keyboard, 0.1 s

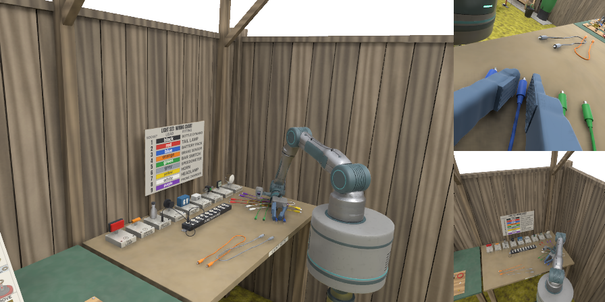R 296 760 1705, -14 36 -92, -99 -11 10, 15. Base. Camera 1619, 1 23 97, 100 -5 0

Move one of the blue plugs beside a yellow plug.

> x5
